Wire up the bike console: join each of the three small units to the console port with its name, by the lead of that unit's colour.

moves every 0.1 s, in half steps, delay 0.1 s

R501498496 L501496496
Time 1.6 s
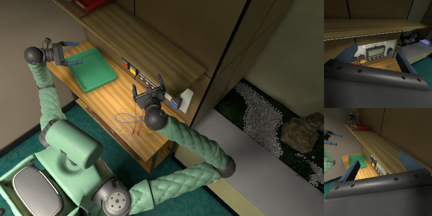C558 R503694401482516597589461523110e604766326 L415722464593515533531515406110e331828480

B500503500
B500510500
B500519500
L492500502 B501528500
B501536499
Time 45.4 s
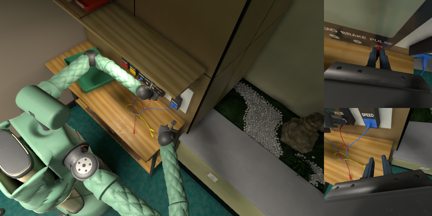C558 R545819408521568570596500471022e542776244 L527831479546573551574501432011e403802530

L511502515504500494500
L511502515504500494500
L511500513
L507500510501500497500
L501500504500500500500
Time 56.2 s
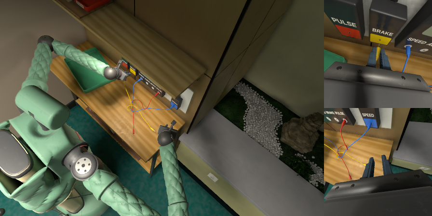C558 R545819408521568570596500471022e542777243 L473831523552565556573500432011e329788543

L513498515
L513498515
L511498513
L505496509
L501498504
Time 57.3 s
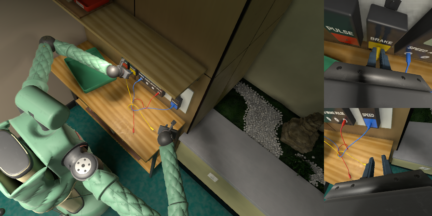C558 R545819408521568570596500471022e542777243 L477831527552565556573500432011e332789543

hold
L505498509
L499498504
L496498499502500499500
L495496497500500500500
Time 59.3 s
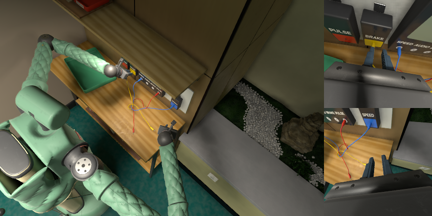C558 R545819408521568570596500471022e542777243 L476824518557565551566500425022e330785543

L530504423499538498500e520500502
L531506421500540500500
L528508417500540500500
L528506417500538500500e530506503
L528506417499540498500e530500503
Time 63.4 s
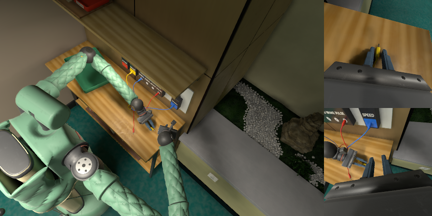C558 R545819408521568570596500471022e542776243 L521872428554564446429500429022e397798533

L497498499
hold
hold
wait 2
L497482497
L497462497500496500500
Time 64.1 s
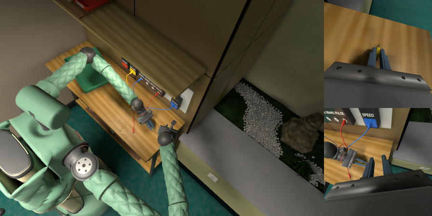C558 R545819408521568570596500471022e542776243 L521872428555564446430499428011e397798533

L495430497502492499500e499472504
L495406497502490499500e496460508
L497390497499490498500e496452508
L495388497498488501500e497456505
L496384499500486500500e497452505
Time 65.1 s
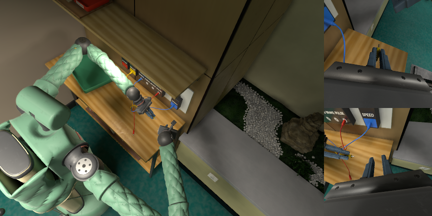C558 R545819408521568570596500471022e542777243 L520828429565565461449500414011e392780537

L489490552500460500500
L489490552500460500500
L489490550502462499500
L487490552502460499500e494518500
L487488552500460500500e497510499
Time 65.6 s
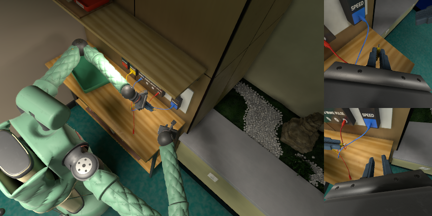C558 R545819408521568570596500471022e542777243 L518825443575564486482500402011e386786538

L486490553500462500500e497510499
L485496551500462500500e498512501
L486496553500460500500e504510499
L486496553502460499500e508508498
L483500552502460499500e508512498
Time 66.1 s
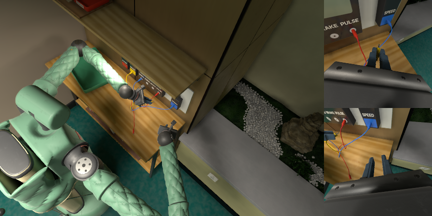C558 R545819408521568570596500471022e542776243 L515823457575564513518499402011e384788539

L483500552500460500500e510508497
L483500552500460500500
L483500552502462499500
L483500552502462499500
L482502550500462500500
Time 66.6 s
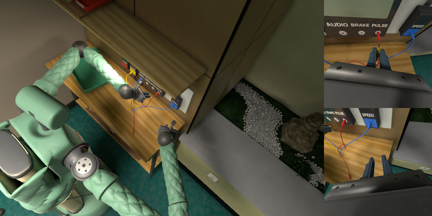C558 R545819408521568570596500471022e542777243 L510824473565564542555500416011e386791538

L486508547500466500500e511508496
L497518543500476500500
L507524535501486502500
L508524525
L506516513500498500500
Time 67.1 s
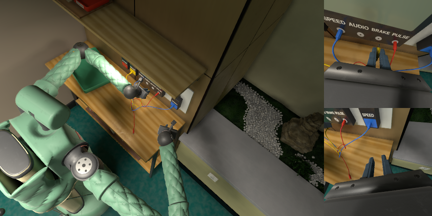C558 R545819408521568570596500471022e542776243 L510828483553564555572500430011e387793537

L502506506
hold
hold
L497498499
hold
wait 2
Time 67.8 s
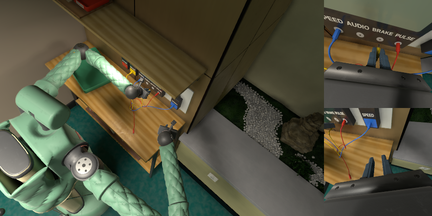C558 R545819408521568570596500471022e542776243 L511831485553564555572500431011e387794537

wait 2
L499498503
L504498507
L510498511502498499500
L513496515
L511496515
L509496514499500498500
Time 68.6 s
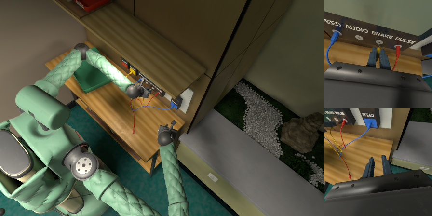C558 R545819408521568570596500471022e542776243 L513831487552564556573501432011e388794537

L505498509
hold
hold
hold
L504498507e510496497
L509498514502500499500
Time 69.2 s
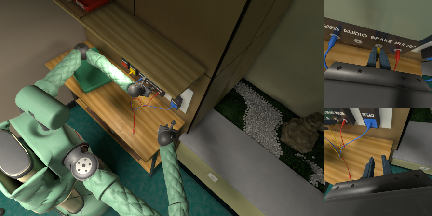C558 R545819408521568570596500471022e542776243 L515831489553564556573500432011e388795537

L511498515
L511498515501500497500
hold
L506498511
L501498504501500497500
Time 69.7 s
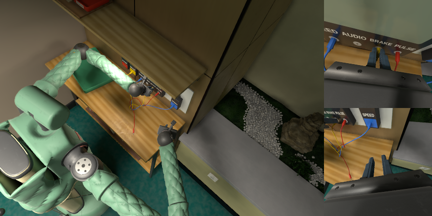C558 R545819407521568570596500471022e542776244 L516831491553564556573500431011e388794537

L496498499500500500500
L495498497
hold
hold
L495498497500500500511
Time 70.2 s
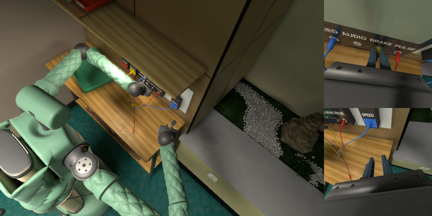C558 R545819408521568570596500471022e542776243 L516831491553564556573500432011e388794537

hold
hold
L496496499
L495490497
L491482492
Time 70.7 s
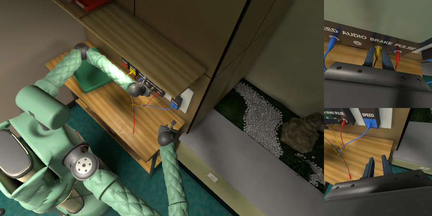C558 R545819408521568570596500471022e542776243 L516831490553564556573500431022e388794537

L484472484500502500500
L477464476500508500500
L478470469500516500500e485486507
L478486465500528500500e473490509
L482500464500534500500e464498512
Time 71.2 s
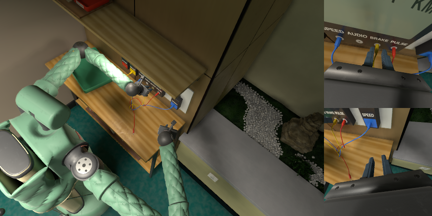C558 R545819408521568570596500471022e542776243 L512825485556564553569500427022e386791538

L482506464500538500500e459502511
L481508462500540500500e459504509
L481508462500540500500e457506510
L483508461498540501500e459504509
L481508462498538501500e461502508
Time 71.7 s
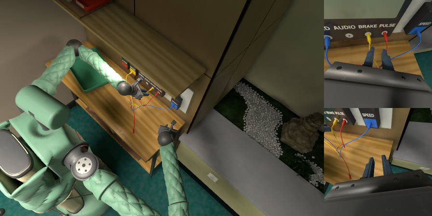C558 R545819408521568570596500471022e542777243 L508827474571564528536501407022e372790542

L481508460499540498500e464498505
L479510461500540500500
L479508461500540500500
L479508461498540501500
L479508461498540501500e475484506
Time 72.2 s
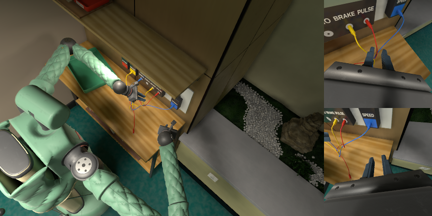C558 R545819408521568570596500471022e542776243 L503829465577564504505501400022e364789543

L477510461500540500500e480480504
L478512463500540500500e486478502
L478514463500540500500e490472503
L478514463500540500500e497466503
L476516464500540500500e504462501
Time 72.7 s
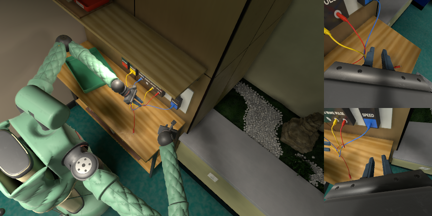C558 R545819408521568570596500471022e542777243 L498833454572564473465501406022e358782544

L476514466498540501500e511454501
Re507496508 L476516464498540501500e516454499
L476516466500538500500
L474514466500540500500
L474514464500540500500
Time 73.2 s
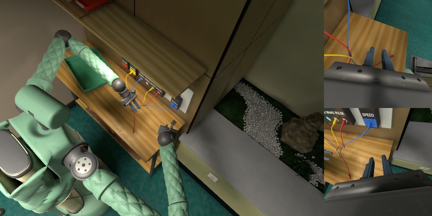C558 R545819408521568570596500471022e542776243 L493838446559564451437500423022e360773544

L473516462500540500500
L472516465500540500500
L470516466500542500500
L474524471500538500500
L479540475500534500500
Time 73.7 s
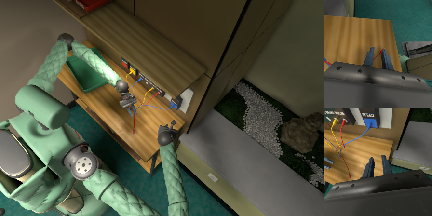C558 R545819408521568570596500471022e542776243 L486842437538564433413500451022e363782543

L484558482500528500500
L489576491500524500500e524564490
L492574496500518500500e520554491
L496554499500510500500
L496530501500506500500
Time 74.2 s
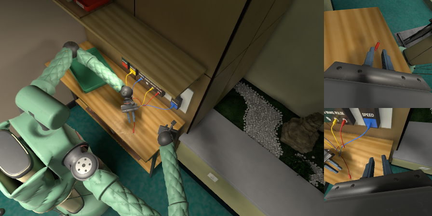C558 R545819408521568570596500471022e542777243 L483860433519564426403500474022e369799541

hold
L497500499
hold
hold
L501502491501498497503
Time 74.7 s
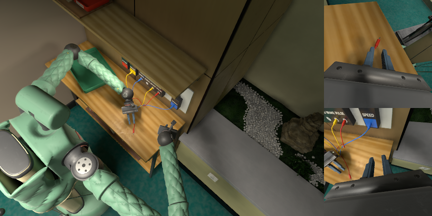C558 R545819408521568570596500471022e542777243 L483863433518564425403500476022e369800541

L505508477501496497500
L509516462500494500500
L512522452500494500500
L509526457
L507526468500498500500
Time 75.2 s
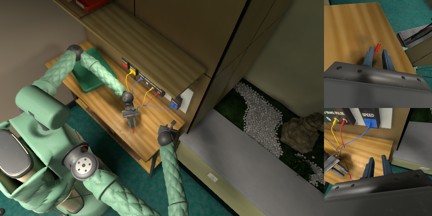C558 R545819408521568570596500471022e542777243 L485867425521564426404500473025e375802539

L503520482
L501512489
L498506494
hold
L497500499500500500475
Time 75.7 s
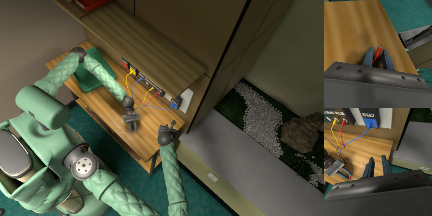C558 R545819408521568570596500471022e542777243 L486872421522564427404500472025e379804538

hold
hold
hold
hold
hold
L497484499502498499500e506490500
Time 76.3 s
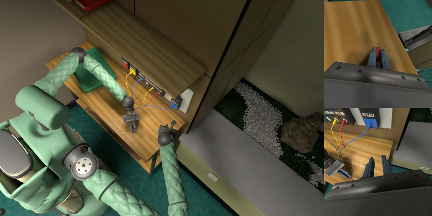C558 R545819408521568570596500471022e542777243 L486872421522564426404500472011e379805538

L497464499502496499500e504472505
L496434499500492500500e497456509
L496408499500490500500e493446511
L493392498500490500500e493434511
L493388498500488500500e492428509
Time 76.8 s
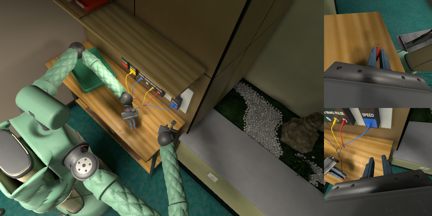C558 R545819408521568570596500471022e542777243 L486856420526565428406500466011e379795540

L496390499499488498500e488430508
L496392501499486498500e489434504
L492408513498482501500e473436507
L488432529498478501500e460444507
L485456551500472500500e442456508
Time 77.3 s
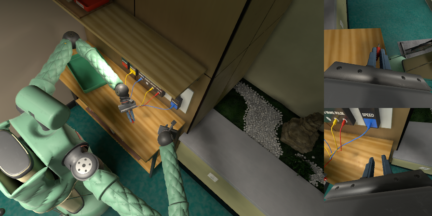C558 R545819408521568570596500471022e542777243 L485830422536564433412500453011e374774542

L481480565500466500500e431464507
L480490574499462498500
L478492576500462500500
L480492576500464500500
L480492574502462499500
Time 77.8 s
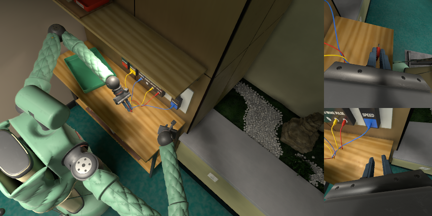C558 R545819408521568570596500471022e542776243 L480826441556564447431500427011e354763544

L478492576502462499500
L476492577500462500500e432514497
L477494579500462500500e434520496
L476492577500462500500e437524495
L476492577500462500500e443526493
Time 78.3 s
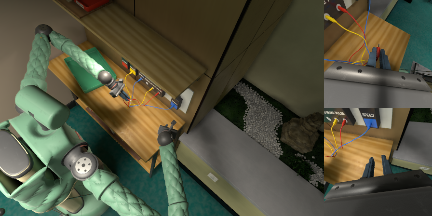C558 R545819408521568570596500471022e542777243 L475824462571564470461500408011e333765543

L476494577500462500500e446520494
Re507498508 L475494579500462500500
L473496580500462500500
L475500579502462499500
L475498579502460499500e467512494
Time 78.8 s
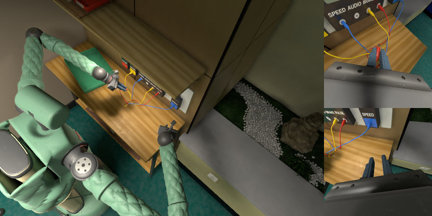C558 R545819408521568570596500471022e542777243 L469823483577564496494500400011e317771541

Re507498508 L473500578500460500500
L471500579500462500500e474508492
L471502579500462500500e477512493
L473494578502462499500e484504495
L470502577500462500500e488506495
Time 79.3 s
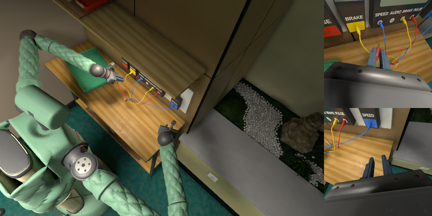C558 R545819408521568570596500471022e542777243 L462824506573564525533500406011e306775538

L471500579500462500500
L469498579500462500500
L470502577500462500500
L472504576502464499500e500504500
L478506568502468499500e509502503
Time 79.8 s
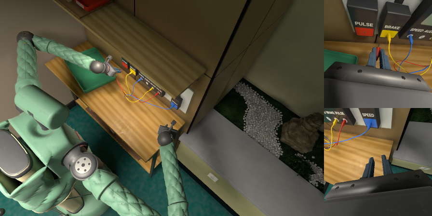C558 R545819408521568570596500471022e542776243 L455825527560564548563500422011e302776537

L491514556500476500500e516506505
L503526541500486500500e523508505
L509524527e523508507
L507516515e518508505
Le511506503
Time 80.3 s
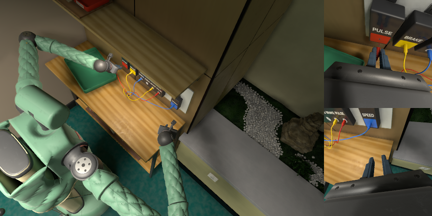C558 R545819408521568570596500471022e542777243 L455830537554564555572500431011e305778538

L498500501500500500500
hold
hold
hold
hold
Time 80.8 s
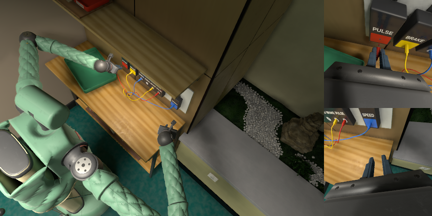C558 R545819408521568570596500471022e542777243 L455831537553564555572500431011e305778538

hold
L503496503
L506496506
L510498511500498500500
L513498515
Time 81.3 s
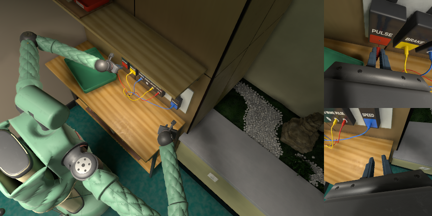C558 R545819408521568570596500471022e542777243 L457831538553564555572500431011e306778538

L514498517
L511498515
hold
L501496504
hold
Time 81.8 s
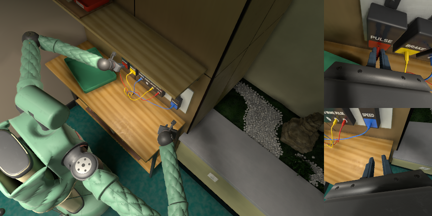C558 R545819408521568570596500471022e542777243 L460831542553564556573500431011e309778539

hold
L504498507
L511498513503500497500
L514498517
L514498517503500497500
hold
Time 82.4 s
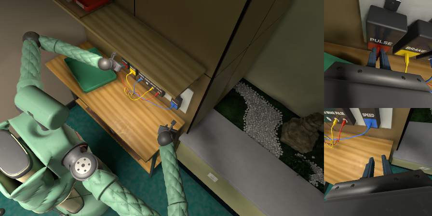C558 R545819408521568570596500471022e542777243 L461831543553564556573500431011e310778540

L508498512
L502496506502500499500
L496496499500500500500
hold
hold
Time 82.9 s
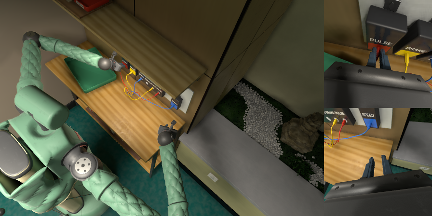C558 R545819408521568570596500471022e542777243 L461831543553564556573500431011e310779540

hold
hold
L497496499500500500511
hold
hold
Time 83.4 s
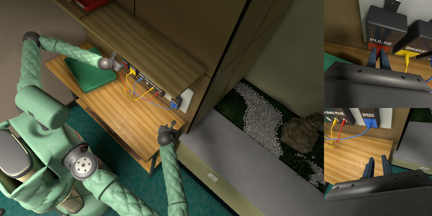C558 R545819408521568570596500471022e542777243 L461831543553565555573500431011e310778540

L497498499
L497498499
L494490496
L489480491e500490500
L479466481e490486495
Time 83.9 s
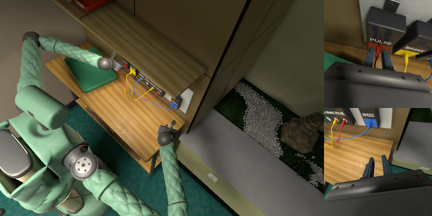C558 R545819408521568570596500471022e542777243 L460829542553564556573500431022e309778539

L469456470e486486494
L459452458e474486492
L452452450e467486490
L447458446e467488488
L447460448e469488487
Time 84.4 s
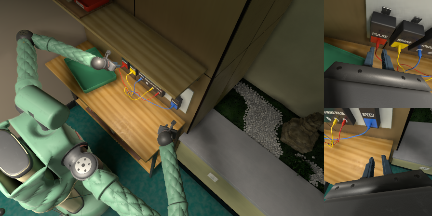C558 R545819408521568570596500471022e542777243 L451819532553564556573500431022e302774537

L459468458
L475482474
L488490489
hold
L497498499
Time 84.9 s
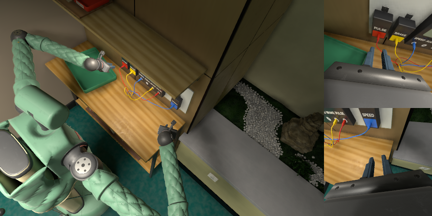C558 R545819408521568570596500471022e542777243 L444813525553564556573500431022e296772535

hold
hold
hold
hold
hold
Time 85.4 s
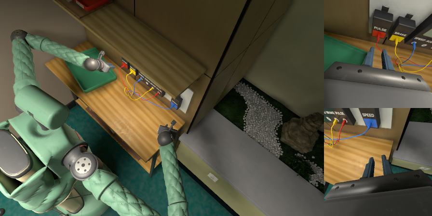C558 R545819408521568570596500471022e542777243 L444813524553564556573500431022e296772535

hold
hold
hold
hold
hold
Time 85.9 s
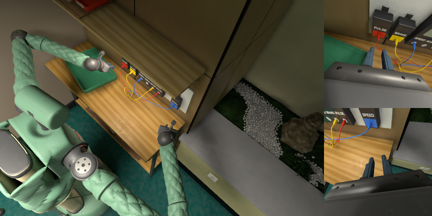C558 R545819408521568570596500471022e542777243 L444813524553564556573500431022e296772535

done
